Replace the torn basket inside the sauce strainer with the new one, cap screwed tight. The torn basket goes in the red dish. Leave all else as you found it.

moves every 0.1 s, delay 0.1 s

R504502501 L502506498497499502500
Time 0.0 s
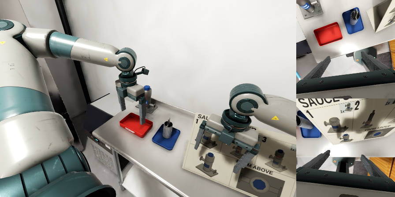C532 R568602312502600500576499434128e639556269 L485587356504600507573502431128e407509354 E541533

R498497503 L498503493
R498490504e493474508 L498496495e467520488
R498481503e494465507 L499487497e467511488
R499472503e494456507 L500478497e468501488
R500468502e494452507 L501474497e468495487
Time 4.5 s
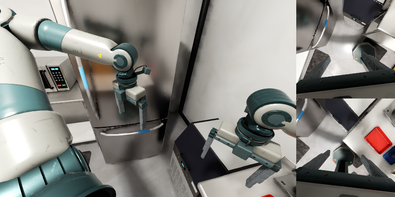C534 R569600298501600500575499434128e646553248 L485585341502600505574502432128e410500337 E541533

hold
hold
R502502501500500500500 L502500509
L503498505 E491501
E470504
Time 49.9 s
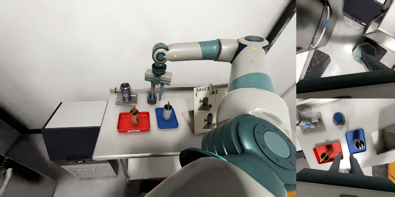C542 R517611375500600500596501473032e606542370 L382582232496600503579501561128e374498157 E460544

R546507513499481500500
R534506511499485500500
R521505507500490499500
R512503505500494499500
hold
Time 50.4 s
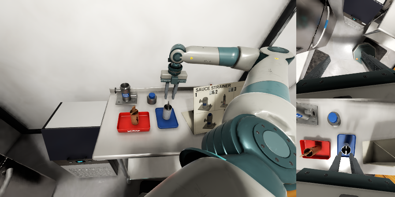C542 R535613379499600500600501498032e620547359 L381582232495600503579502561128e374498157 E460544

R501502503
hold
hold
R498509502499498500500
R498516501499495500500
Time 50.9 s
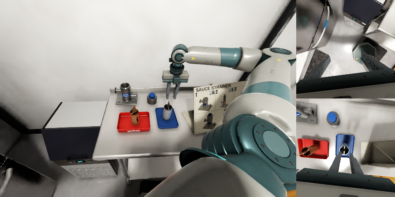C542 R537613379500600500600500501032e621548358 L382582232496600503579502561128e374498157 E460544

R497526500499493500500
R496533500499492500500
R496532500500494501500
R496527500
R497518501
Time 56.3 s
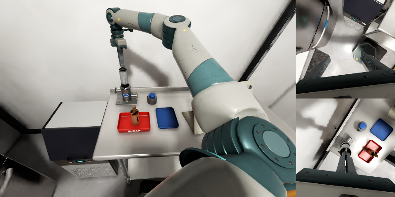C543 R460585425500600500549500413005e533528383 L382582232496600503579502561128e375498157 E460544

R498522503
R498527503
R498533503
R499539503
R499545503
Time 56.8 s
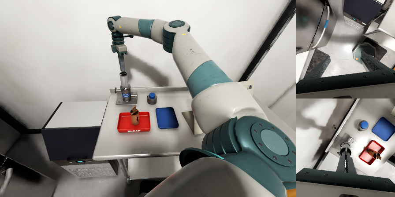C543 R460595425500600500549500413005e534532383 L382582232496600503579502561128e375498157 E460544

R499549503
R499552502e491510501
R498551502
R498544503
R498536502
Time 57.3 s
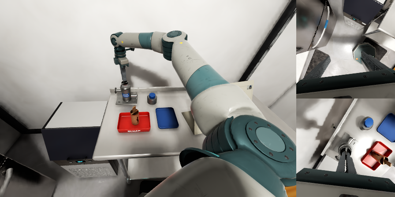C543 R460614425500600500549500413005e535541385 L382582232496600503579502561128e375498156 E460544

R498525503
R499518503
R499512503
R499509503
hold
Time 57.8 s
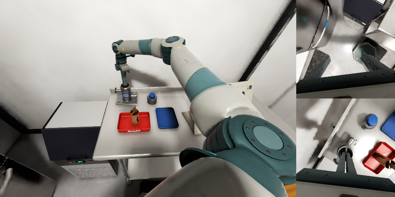C543 R460622425500600500549500413005e534546385 L382583232496600503579502561128e375498156 E460544

R498504503
hold
hold
R498503503500500500527
hold
R499501503
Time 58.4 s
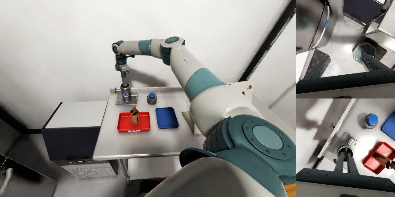C543 R460623425500600500549500413032e534546385 L382583232496600503579502561128e375498157 E460544

R499498503
R499492503
R499484503499500500540
R500472503499498500540
R505462502499494500515
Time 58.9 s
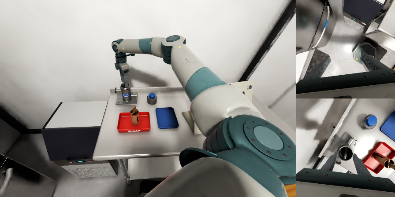C543 R460619425500600500549500413072e535545385 L382582232496600503579502561128e375498157 E460544

R519465501500488500500
R535476499500482500500
R549492498500478500500
R555504498499476500500
R556514498499476499500e547491498
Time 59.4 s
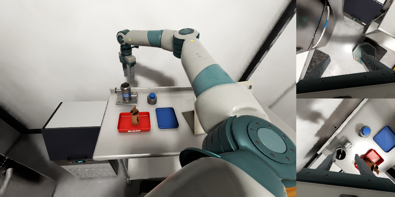C542 R471608424499600501565501424077e546539386 L382583232496600503579501561128e375498157 E460544

R554521499499475499500
R551526499499475499500
R549530499498475500500
R547535499498475500500
R545539499499476500500
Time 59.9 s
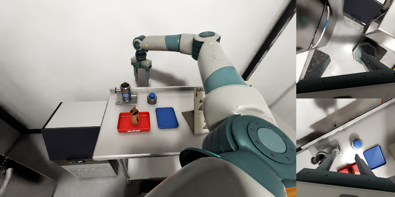C542 R493616422500600500587500451077e567541384 L382582232496600503579501562128e375498157 E460544

R540541499499477500500
R534541499499478500500
R526536500499482500500
R518529501499486500500
R510520502500491500500
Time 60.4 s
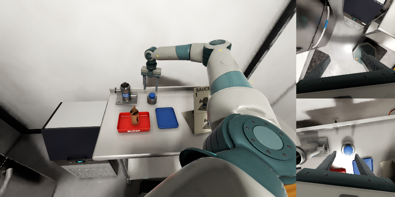C543 R508631421500600500598500480077e580548382 L382582232495600503579502561128e374498157 E460544

R505513502
R502508502500497500500
hold
hold
hold
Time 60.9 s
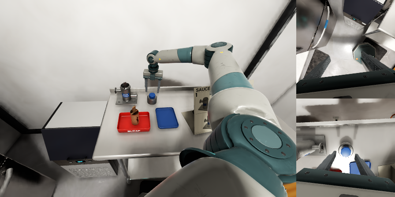C543 R511635421500600500599500487077e582550381 L382582232496600503579502561128e374498157 E460544

R499508503
R499514503
R499522502499499500500e494496503
R499527502e494497502
R499526501
R500523501
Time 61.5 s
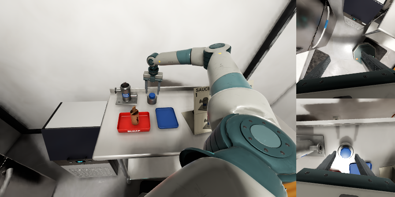C542 R511640421500600500599500487077e581552381 L382583232495600503579502561128e374498157 E460544

R500516502
R500511503
R499507503
hold
hold
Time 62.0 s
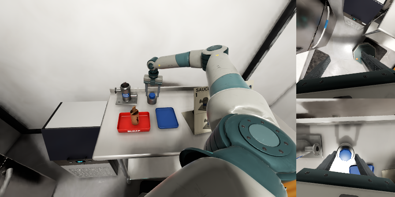C543 R511645420500600500599500488077e581554381 L382582232496600503579502561128e374498157 E460544

R499503502499500500460
R499503502499500500460
R499503502499500500460
R499503503499500500490
R499502503499500500490
R499496503499500500490
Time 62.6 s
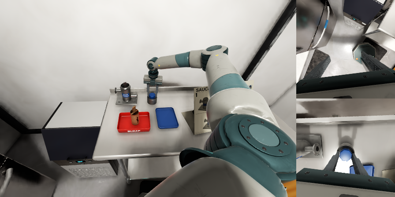C542 R511645420500600500599500488050e580554381 L382582232496600503579502561128e375498157 E460544

R499487503500498500500
R497471503500493500500
R495456503500487500500
R490443504499482500500
R486437505499480500500
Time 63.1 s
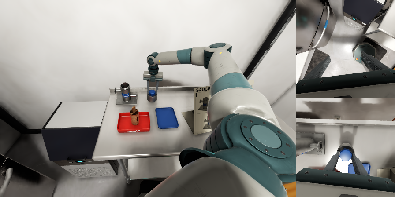C543 R510636420500600500600500496050e582551381 L382582232495600503579502562128e374498156 E460544

R479437507499479500500e484464503
R473439508499478500500
R464444507500477500500
R457448507500477500500
R448455506500478500500
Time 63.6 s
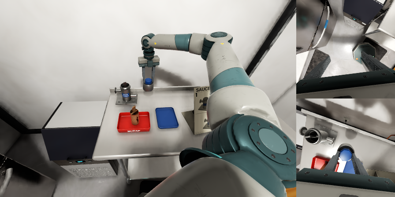C543 R501610422500600500597500526050e577541382 L382582232495600503579502561128e375498156 E460544

R442462506500478500500
R437471506499478500500
R433478506500478500500
R431488507500478500500
R433498506500478500500
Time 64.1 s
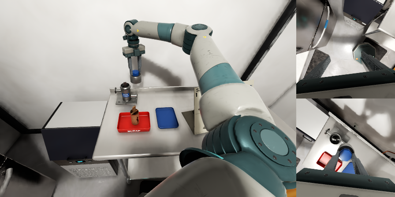C543 R478596424500600499584500554050e556535385 L382582232495600503579502561128e375498156 E460544

R444511505500481501500
R459521504500485501500e452497495
R477527504500491501500
R490526504
R497522503500498500500
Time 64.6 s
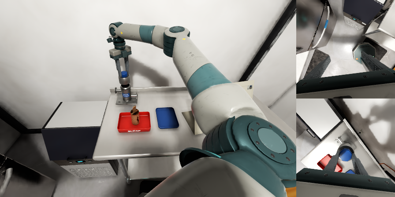C543 R460601424500600499570500572050e536537384 L382582232496600503579502561128e376498156 E460544

R498515503
hold
hold
hold
hold
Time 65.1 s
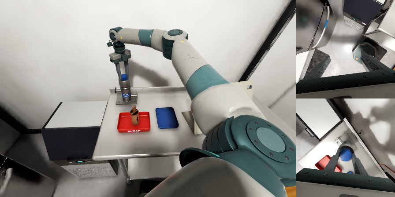C543 R460606425500600500569500573050e535539384 L382582232496600503579502562128e375498156 E460544

hold
hold
hold
R499502502
R499503502
R499505502
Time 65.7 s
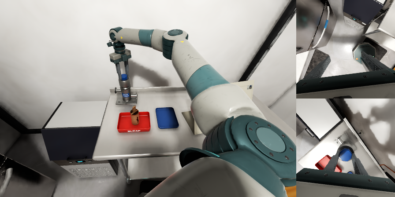C543 R460606424500600500569500573050e535539384 L382582232496600503579502561128e375498156 E460544

R499506503
R499507503
R498507503
R498506502
R498504502500504500500
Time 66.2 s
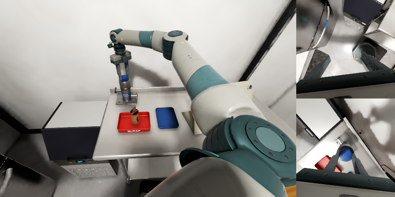C543 R460608424501600499569500573050e535541385 L382582232496600503579502562128e375498156 E460544

R498503503500523500500
R498503503500545500500
R498503503500562500500
R498503504500570500500e493484497
R498503504500572500500e492483497
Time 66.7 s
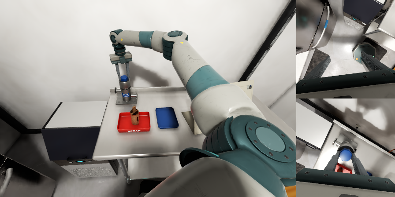C542 R460608424500600500595500533050e535541385 L382582232496600503579502561128e375498157 E460544

R499503504500573500500e493482497
R499503504500573500500e493483497 L498498503
R499503504500573500500e493483497
R500503504500573500500e494483497
R500503504500573500500e494484497
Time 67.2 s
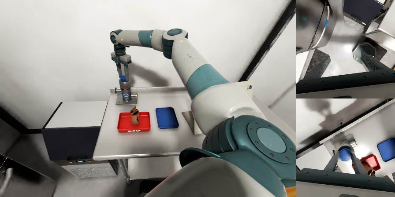C542 R460609424500600500577500437050e535539385 L382583232496600503579502561128e375498157 E460544

R500503503500573500500e493483497
R500503503500573500500
R500503503500573500500
R501503503500573500500
R501503502499573499500
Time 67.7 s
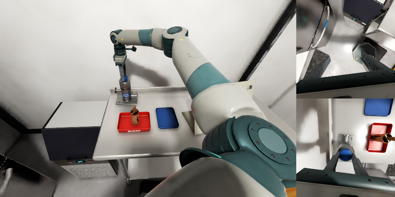C543 R460609425499600500486500401050e535537384 L382582232496600503579502561128e375498156 E460544

R501503502499573499500e489481496
R501503502499573499500
R500503501499573499500
R500503501499573499500
R500503501499573500500e488479495
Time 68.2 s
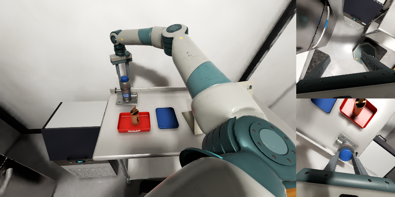C543 R460609425499600501408500460050e535535384 L382583232496600503579502561128e375498156 E460544

R500503501499573500500
R500503500499573500500
R499503500499573500500
R499503500499573500500
R499503501499573500500e487479494
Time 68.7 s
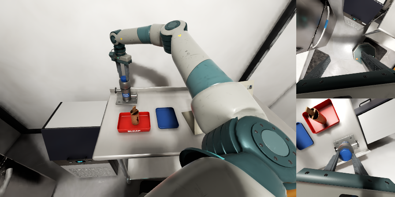C543 R460609425500600501418500558050e533532383 L382582232496600503579502562128e375498156 E460544

R498503501499573500500
R498503501499572500500
R498503501499569500500
R498503502499550500500
hold
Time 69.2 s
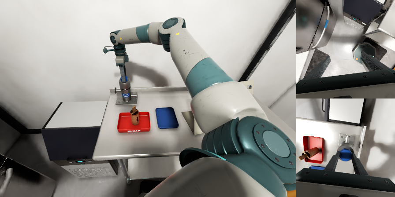C543 R460609425501600500504500600050e531530383 L382583232496600503579502561128e375498156 E460544

hold
R498503502500503500500
hold
hold
hold
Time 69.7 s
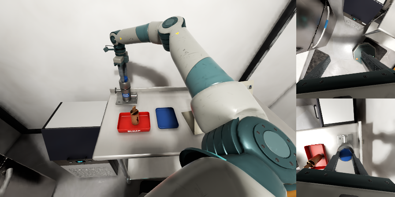C543 R460609424501600500520500598050e531529382 L382582232496600503579502561128e375498156 E460544

hold
R497503503500493501513
R497503503499483501500
R498503504500464501500e493488497
R499502504500446501500e495488497
R499502504500433500500
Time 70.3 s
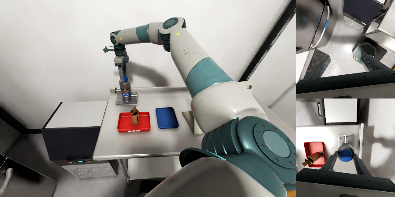C542 R460609425500600500498500600063e532530383 L382582232496600503579502561128e375498157 E460544

R499502504500428500500
R498502503500426500500
R498502503500426500500
R498502503499425500500
R498503503499425500500
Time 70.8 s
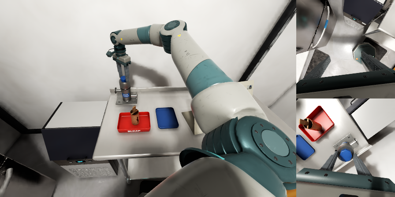C543 R460609425500600500420500560063e533532383 L382582232496600503579502561128e375498157 E460544

R499503503499425500500
R498502503500426501500e495491498
R498502503500426501500
R498502503500426501500
R498502503500425500500
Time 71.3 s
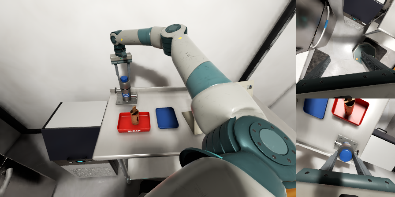C543 R460609425500600500408500461063e534535384 L382582232496600503579502561128e375498156 E460544

R499502503500425500500
R499503503500425500500
R499503503499426500500e492491498
R498503503499426500500
R498502503499426500500
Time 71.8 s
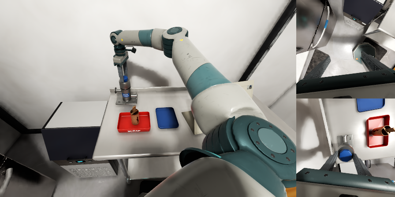C543 R460609425500600500487500401063e535538384 L382582232496600503579502561128e375498157 E460544

R498502503500426500500
R498502503500425501500
R499502503500425500500
R499503503499429500500
R498503503499449500500
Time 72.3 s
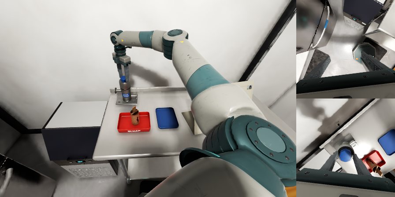C543 R460610425500600500585500447063e535540385 L382583232496600503579502561128e375498157 E460544

R498503503499471500500
hold
R498502503500497500460
R498502503500500500460
R499502503500500500460
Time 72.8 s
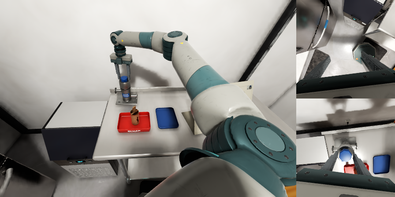C543 R460610425500600500598500480050e535541385 L382583232496600503579502561128e375498157 E460544

R499502503500500500490
R499502503500504500490e493484497
R499502503500523500490
R499502503499546500500
R499502503499564500500
R499502503499572500500
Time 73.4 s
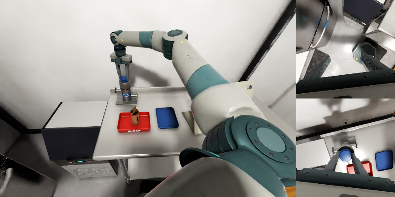C543 R460610425500600500592500461050e535540385 L382582232496600503579502561128e375498156 E460544

R499502503499574500500
R499502503499574500500e490481497
R499502503499574500500
R499502503499574500500
R499502503499575500500
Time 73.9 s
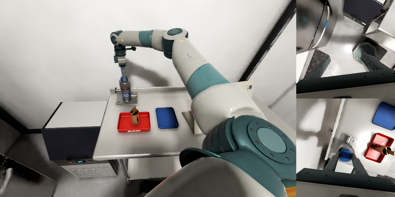C543 R460610425499600500515500401050e535538385 L382582232496600503579502561128e375498157 E460544

R499502503499575500500
R499502503499575500500
R499502503499574500500e489478495
R499502503499574500500
R499502503499574500500
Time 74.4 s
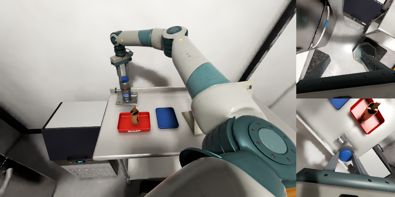C543 R460610425500600501422500437050e534536384 L382583232496600503579502561128e375498157 E460544

R499502503499575500500
R499502503499575500500
R499502503499574500500
R499502503499574500500
R499502503500574500500
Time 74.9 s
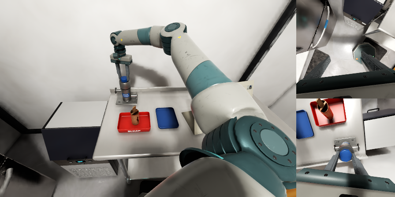C543 R460610425500600500407500536050e533534384 L382583232496600503579502561128e375498157 E460544

R499502503500575500500e489474493
R499502503500575500500
R499502503500571500500
R499502503500551500500
hold
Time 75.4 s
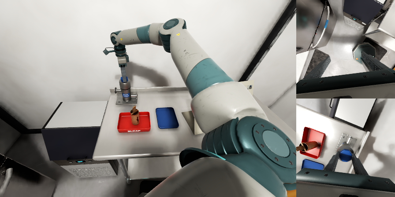C543 R460610425499600500483500599050e532530383 L382582232496600503579502561128e375498156 E460544

hold
R499502503500503499500
hold
hold
hold
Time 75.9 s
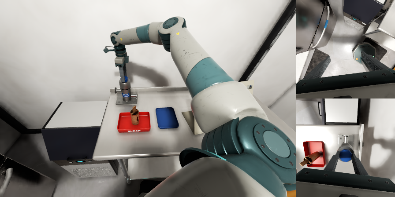C543 R460610425499600500508500600050e532529383 L382582232496600503579502561128e375498156 E460544

R499502502500493500513
R499501502500483500500
R499501502500464500500
R499501502500446499500
R499501502500433499500
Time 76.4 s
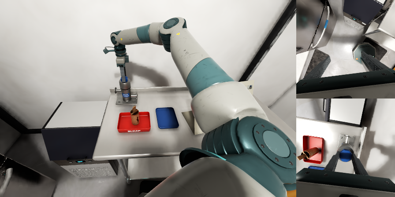C543 R460610424499600500486500599050e532530383 L382582232496600503579502561128e375498156 E460544

R499501502500427500500
R498502503500425500500
R498503503499425500500
R497503503500425500500e492492498
R498503503500425500500
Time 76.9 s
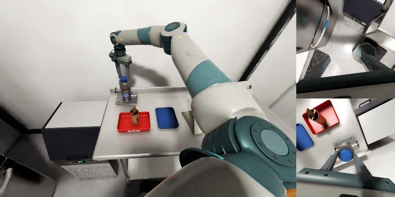C542 R460610424500600500409500541063e533533384 L382582232496600503579502561128e375498157 E460544

R498502503500425501500
R499502503499426500500
R499502503499426500500
R498503503499426500500
R498503503499425501500e493491498
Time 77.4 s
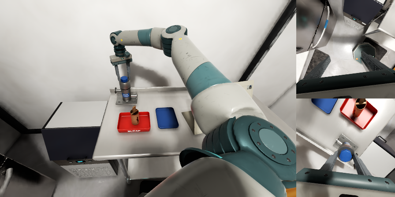C542 R460610424500600500419500442063e534536384 L382582232496600503579502561128e375498157 E460544

R498502503499425501500
R499502503500425501500
R499502503500426500500
R499502503500426500500
R498503503499426500500
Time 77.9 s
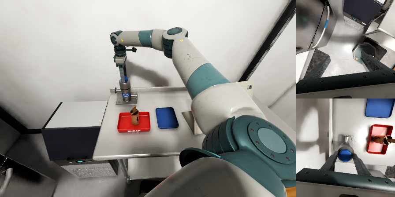C543 R460610424500600500510500400063e535538384 L382582232496600503579502561128e375498157 E460544

R498502503499425500500
R498502503499425500500e491492498
R498502503500425500500
R499503503500430500500
R499503503500449500500
